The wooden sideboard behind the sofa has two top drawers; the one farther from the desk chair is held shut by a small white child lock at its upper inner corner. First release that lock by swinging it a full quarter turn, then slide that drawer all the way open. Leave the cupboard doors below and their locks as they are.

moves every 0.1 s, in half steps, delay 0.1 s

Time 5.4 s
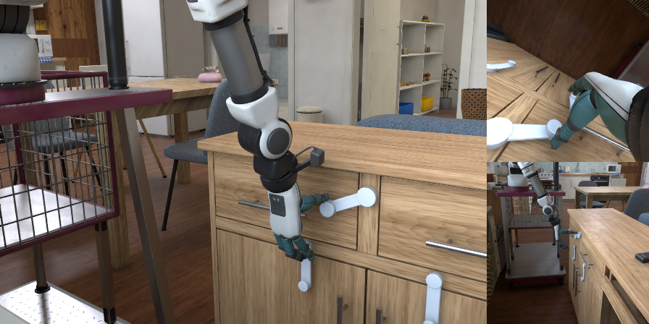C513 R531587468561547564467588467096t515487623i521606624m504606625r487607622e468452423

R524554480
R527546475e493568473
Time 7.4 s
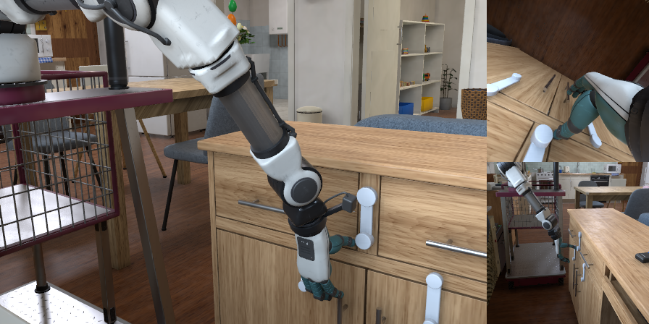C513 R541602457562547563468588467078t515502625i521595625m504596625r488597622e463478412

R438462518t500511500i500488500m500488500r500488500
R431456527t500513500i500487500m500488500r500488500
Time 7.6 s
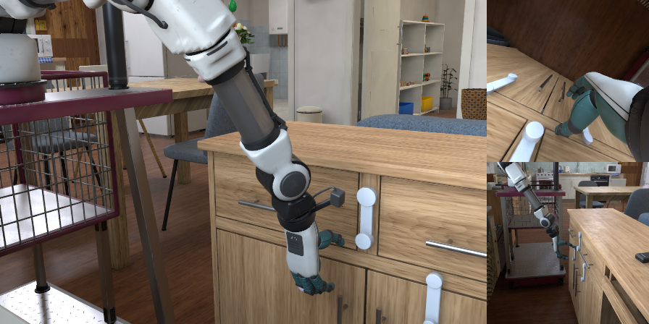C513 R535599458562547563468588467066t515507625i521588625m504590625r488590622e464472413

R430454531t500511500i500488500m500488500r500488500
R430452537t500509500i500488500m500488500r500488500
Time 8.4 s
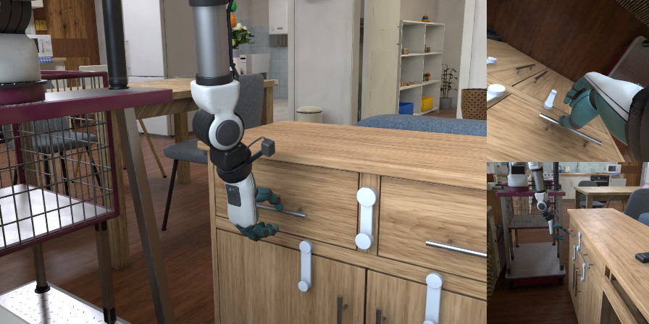C513 R510581476562547563467588467026t515526624i521567625m504568625r488569622e473440441

R502500561e520502556
R515508548e518510542
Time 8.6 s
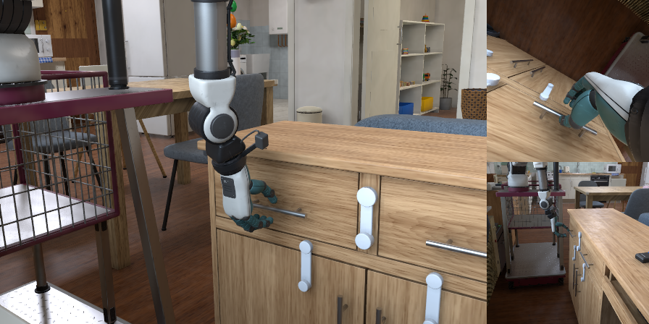C513 R509580483562547563467588467027t515526624i521568625m504568625r488569622e475437448

R519510532e513514525
R514508518e509512513
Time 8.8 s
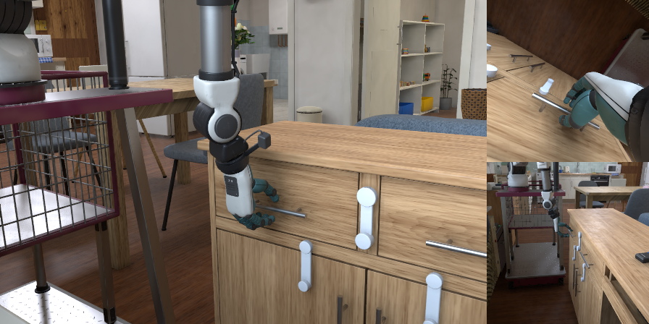C513 R511582487562547563467588466027t515526624i521568625m504568625r488569622e477438453

R509504511e506508505
Re502504500
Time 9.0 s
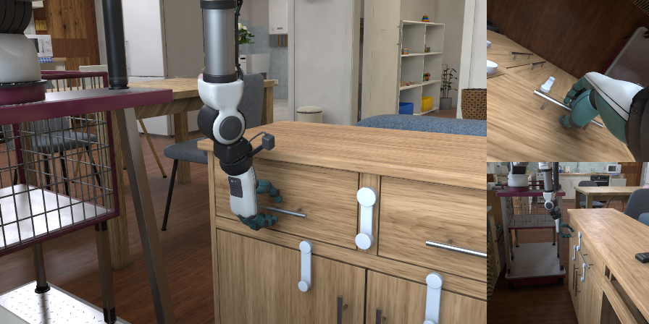C513 R512583488562547563467588467027t515526624i521568625m504568625r488569622e478439455

hold
hold
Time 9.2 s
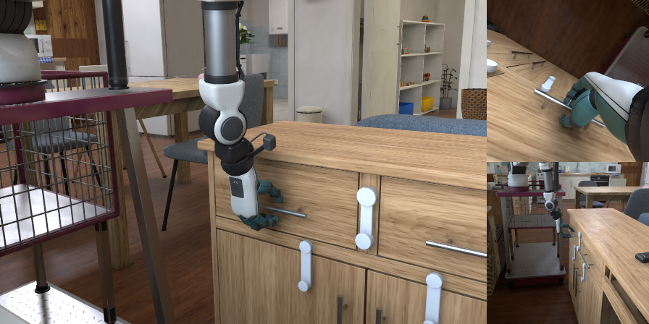C513 R512583489561547563467588467027t515526624i521568625m504568625r488569622e478440455

R500498502
Rt500504500i500497500m500496500r500496500
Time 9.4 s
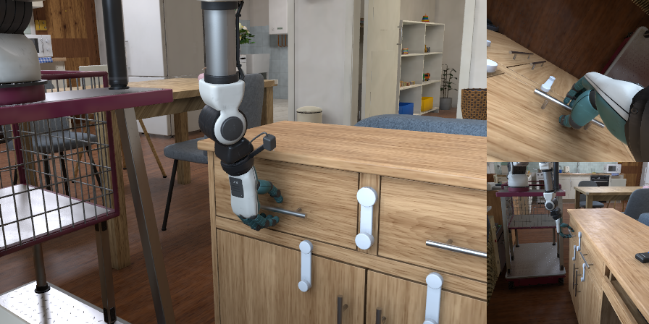C513 R512583489561547563467588467027t515526624i521568625m504568625r488569622e478440455

Rt500505500i500495500m500495500r500495500
Rt500505500i500495500m500495500r500495500
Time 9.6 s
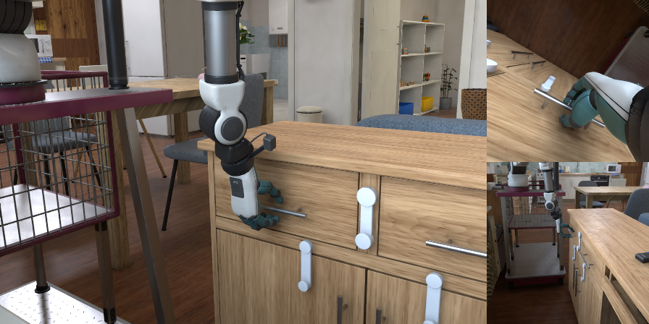C513 R512583489562547563467588467024t515528625i521567625m504566625r488567622e478440456

Rt500505500i500495500m500495500r500495500
Rt500504500i500495500m500495500r500495500
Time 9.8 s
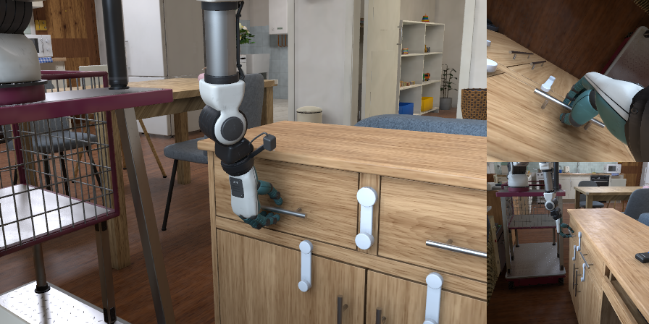C513 R512583489562547563467588467017t515531625i521563625m504563625r488564622e478440456

Rt500504500i500495500m500495500r500495500
Rt500505500i500495500m500494500r500494500
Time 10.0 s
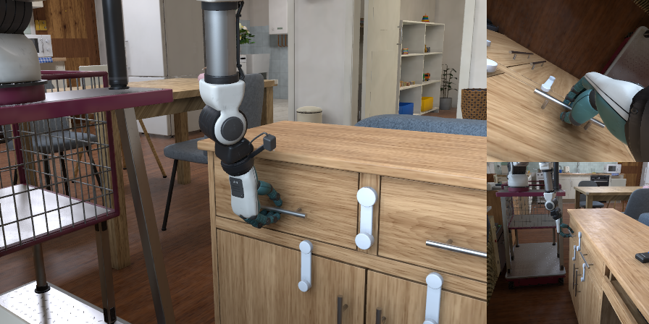C513 R512583489562547563467588467013t515533625i521561625m504561626r488561622e478440456

Rt500505500i500495500m500494500r500495500
Rt500505500i500494500m500494500
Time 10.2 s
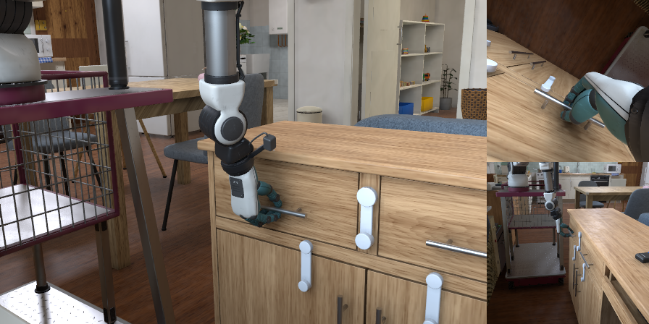C513 R512583489562547563467588467006t515536625i521557626m504557626r487558622e478440456

Rt500505500i500494500m500495500r500500499
R498496500i500498499m500498499r500498499
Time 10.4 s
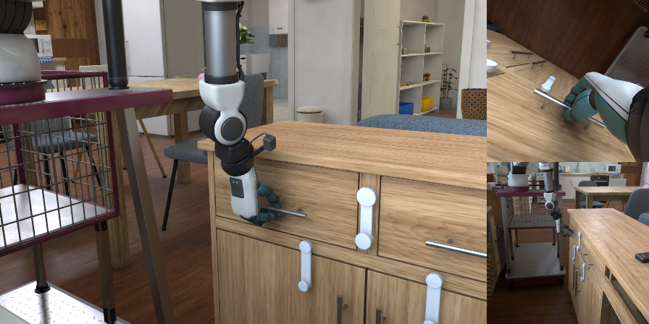C513 R512583489562547563467588467001t515539625i521556626m504554626r487557622e478440456

R496496496t501511496i499492497m500497498r500497499
R491496491t502522490i499485493m500494496r501496498
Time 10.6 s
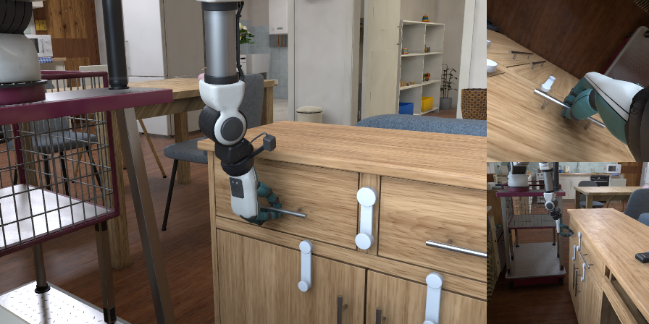C513 R512583489562547563467588467000t515539625i521556626m504553626r487557622e478440456

R484496482t504532483i498479490m501490495r501494497
R475496471t504530484m501491495
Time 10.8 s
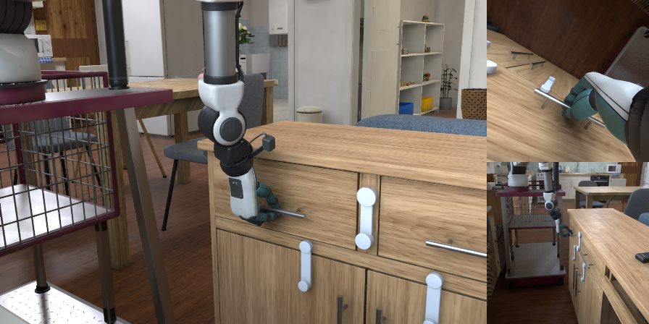C513 R512583488562547563467588467000t516542624i522554626m504551625r488556621e478440455

R464496458i497479490m501492496
R457496449t503526486r500497499e483496452
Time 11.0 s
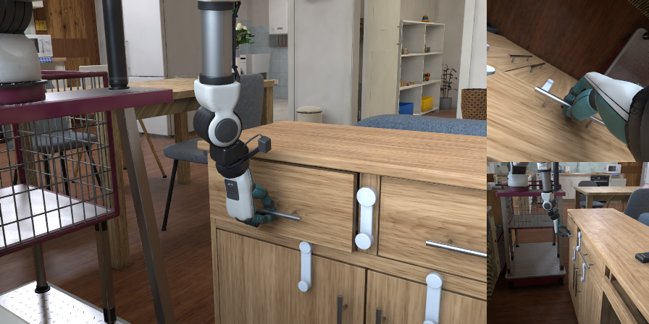C513 R509583485562547563467588467000t516545622i523553625m505549624r488554620e478440453

R446496436e478496441
R439496429e474496435
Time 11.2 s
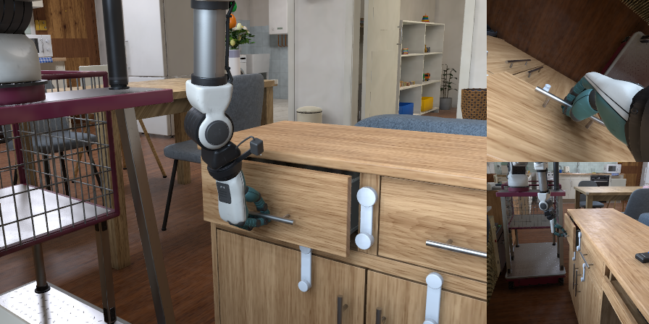C513 R505583480562547563467588467000t515545622i522553625m505549624r488554621e476440450

R435496423e471498431
R432496421e465498426
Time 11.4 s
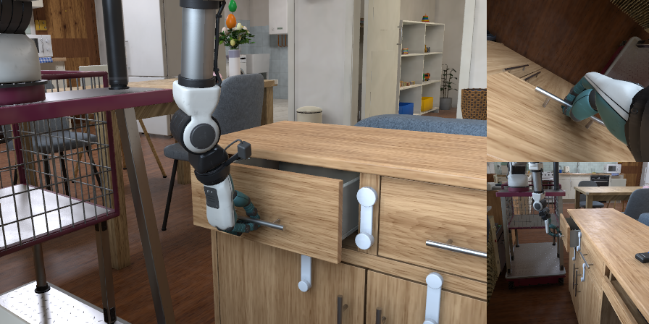C513 R501583475562547563467588467000t515545622i522553625m505549624r487554621e474439444

R432496421e461498426
R435496425e459498427
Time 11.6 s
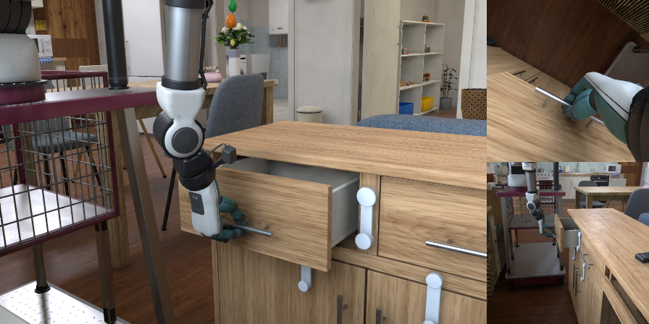C513 R493583465562547563468588467000t515545622i522553625m505549624r487554621e471439437

R441496432e460498434
R446496438e460498440
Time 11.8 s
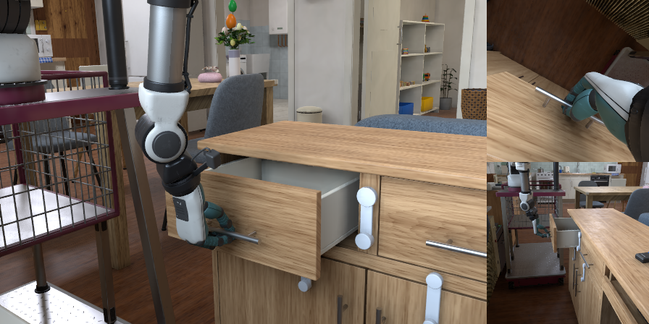C513 R488583459562547563467588467000t515545622i522553625m505549624r487554621e467439430

R453496449t504525487i498479489e465498450
R460496458e468498459
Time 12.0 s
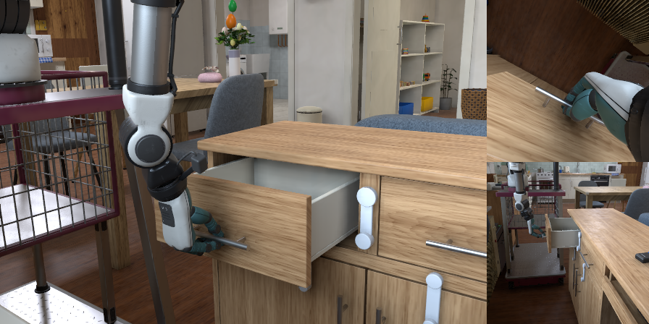C513 R483583453562546563468589467000t515545622i522553625m505549624r487554621e464439424

R469496469e475498467
R474496475e480498476
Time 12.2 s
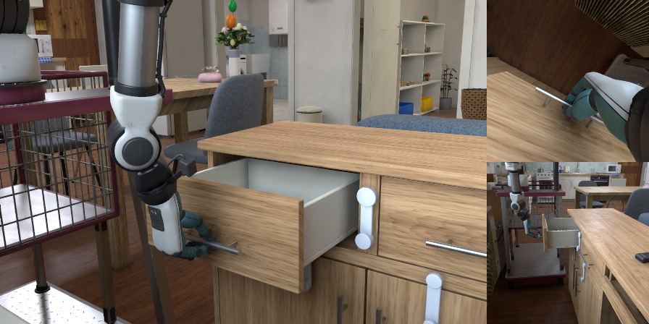C513 R479583448562546563468589467000t515545622i520553625m505549624r487554621e461439420

R482496482e486498482
R485496488e489498487
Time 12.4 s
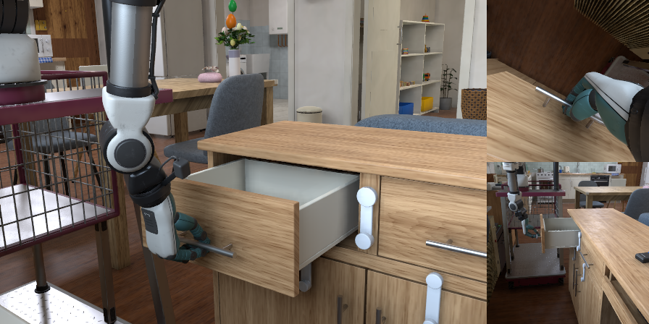C513 R477583446562546563468589467000t515546622i520553625m505549624r487553621e459439417

R489496493i499479490e491498491
R490496495e493498493
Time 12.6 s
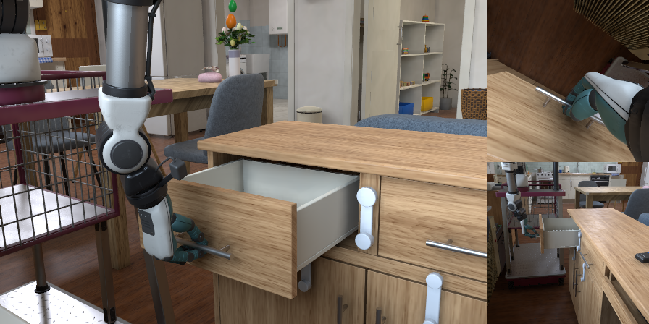C513 R476583445562546563468589467000t515545622i520553625m505549624r487553620e458439416

R492496495e494498495
Re494498495
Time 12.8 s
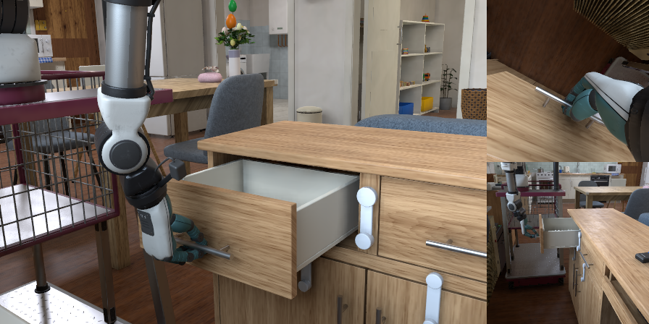C513 R476583445562546564468589467000t515545622i521553625m505549624r487553620e458440416

hold
hold
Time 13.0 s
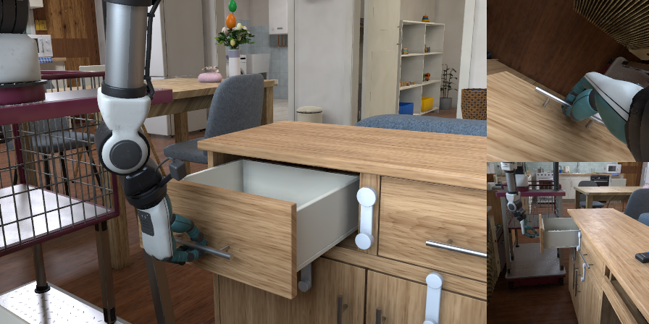C513 R476583445562546564468589467000t515545622i521553625m505549624r487553620e458440416

hold
R489494493t504522489i498480491
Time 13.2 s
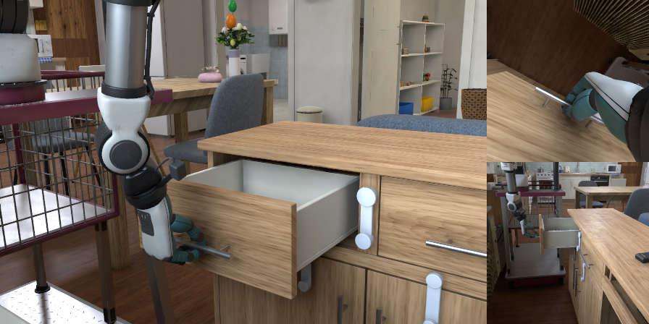C513 R476583445562546564468589467000t515545622i521553625m505549624r487553620e458440416

R485490488t502510496i499491497m500497499r500499500
R478484480t500499500i500500499m500501500r500501500
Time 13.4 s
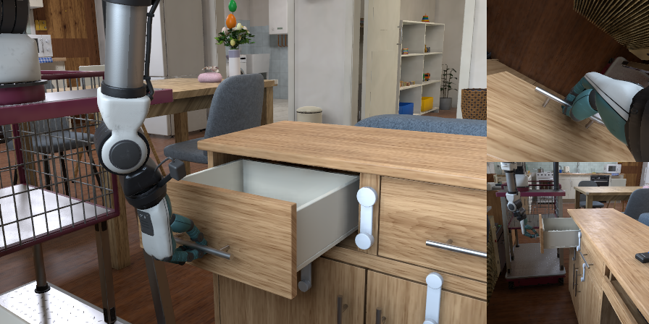C513 R476583445562546564468589467000t516545622i521553625m505549624r487553621e457440416

R471480473t500498500i500502500m500502500r500502500
R463474464t500497500i500502499m500503499r500502499
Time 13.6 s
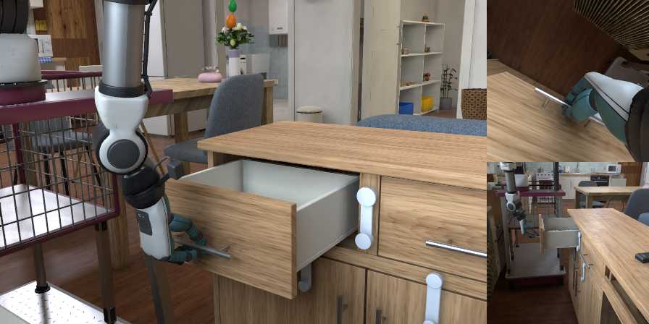C513 R475582443562546564468589467000t516542624i522558626m505554627r487558623e457439415

R461470464t500491499i500509499m500508496r501502497
R469472471t500489499i499508498m500507496r501508499
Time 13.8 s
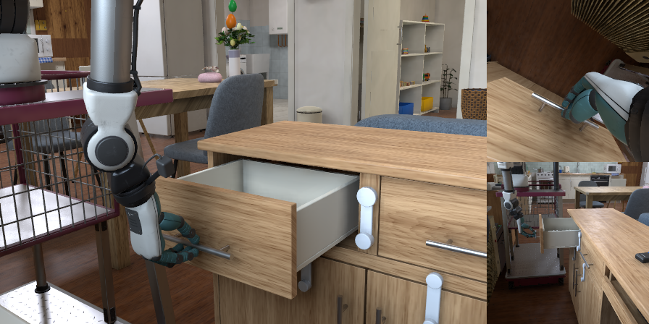C513 R472580439562547563468589467002t516540624i522558626m505556626r487558621e454437413

R478482482t499489501i499506500m500509500r500508500
R489490489r500504501
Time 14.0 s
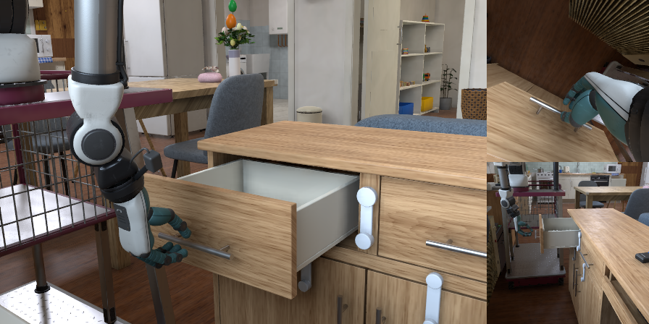C513 R469578437562547563467588467015t515534623i521565625m504562624r487562621e450434411

R496494498
hold
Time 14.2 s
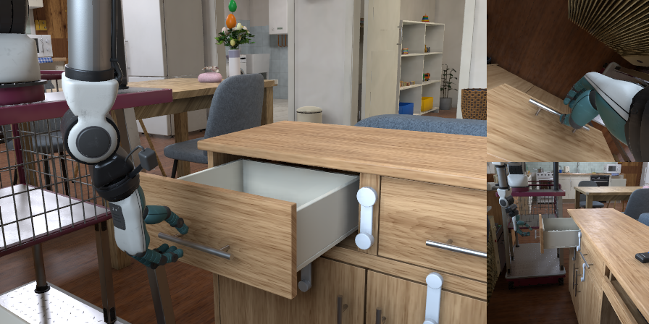C513 R468577436562547563467588467023t515528624i521566625m505566625r487566621e448433410

hold
R494484495t500494500i500506500m499506501r500506500e484486494
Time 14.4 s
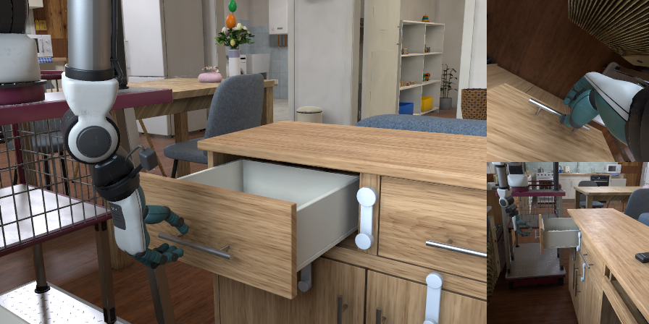C513 R468577436562547563467588467023t515528624i521566625m505566625r487566622e448433410

R487468489t500482500i500518500m500516501r500518500e469470491
R482452480t500471500i500529500m500529500r500527500e457454492
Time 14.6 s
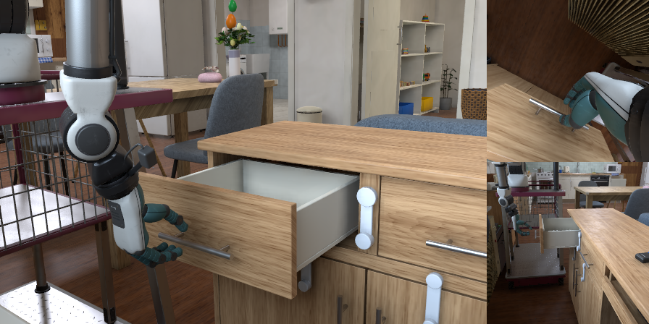C513 R467575435562547563467588467029t515525624i521569626m504569625r487569622e447432409

R482448480t501467499i500534498m500529501r500528501e454450497
R484454482m500524500r500521500e460456500
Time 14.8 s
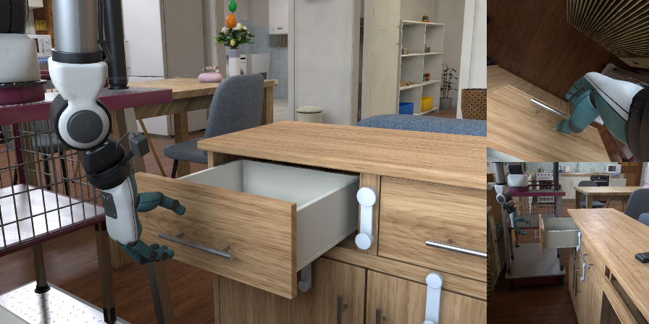C513 R466572433562547563467588467055t515512625i521582626m504581626r487582622e443427409

R487464487t500487498m500514499e470468501
R491478493t500496499r500508499
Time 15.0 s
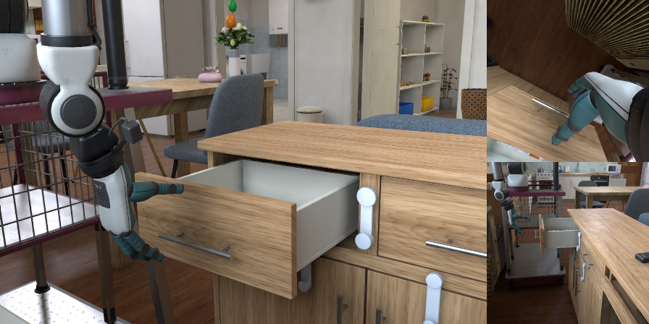C513 R464567431562547563467588466094t515492624i521603625m504600627r487599623e438423409

hold
hold
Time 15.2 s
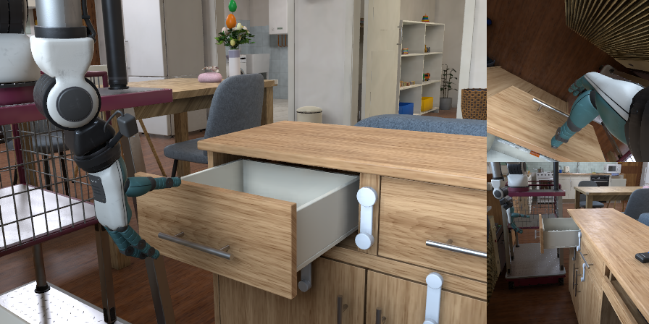C513 R463564430562547563467588467096t515488623i521606624m504606625r487605622e436420409

hold
hold
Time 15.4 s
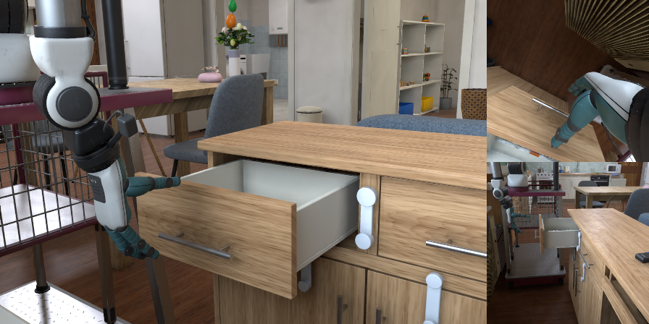C513 R463564430562547563467588467096t515488623i521606624m504606625r487607622e436420409

hold
hold
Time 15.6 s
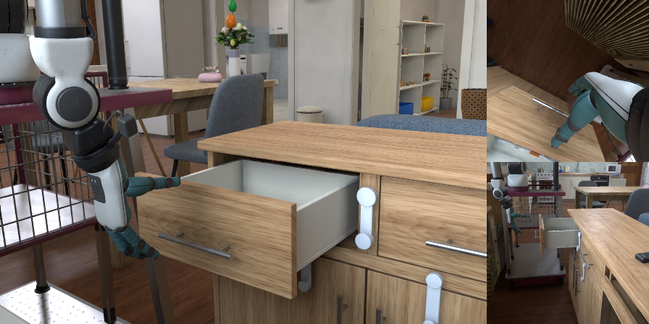C513 R463564430562547563467588467096t515488623i521606624m504606625r487607622e436420409

hold
hold
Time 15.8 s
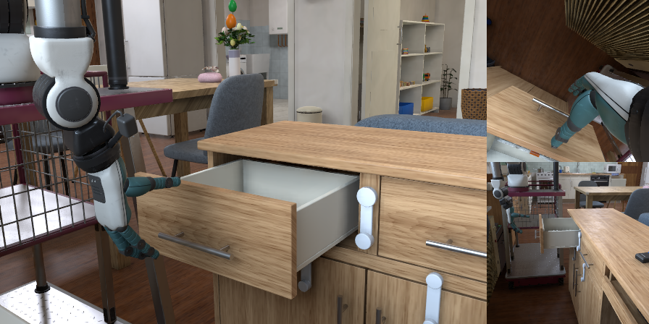C513 R463564430562547563467588467096t515488623i521606624m504606625r487607622e436420409

hold
hold
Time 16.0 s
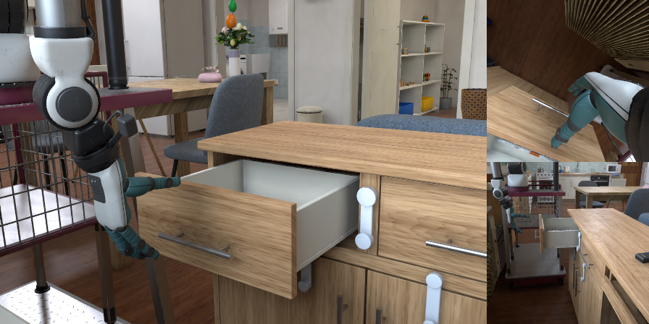C513 R463564430562547563467588467096t515488623i521606624m504606625r487607622e436420409

hold
hold
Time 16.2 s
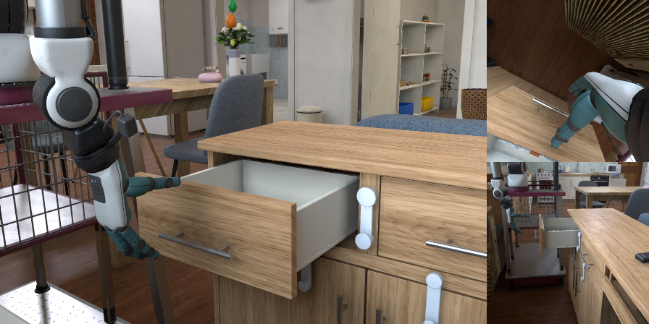C513 R463564430562547563467588467096t515488623i521606624m504606625r487607622e436420409

hold
hold
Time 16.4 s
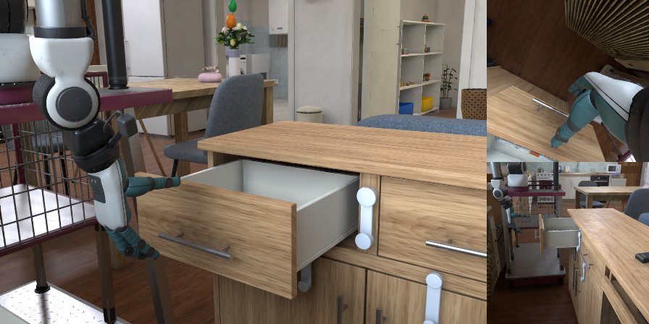C513 R463564430562547563467588467096t515488623i521606624m504606625r487607622e436420409

hold
hold
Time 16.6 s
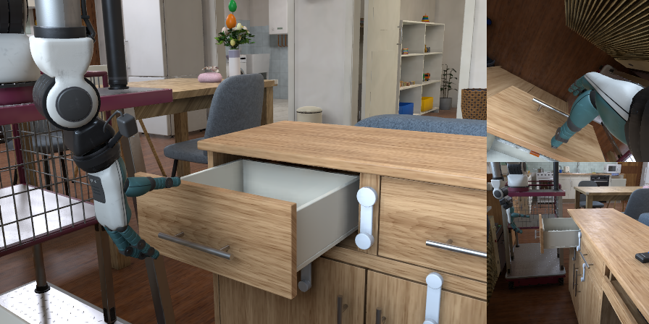C513 R463564430562547563467588467096t515488623i521606624m504606625r487607622e436420409

done
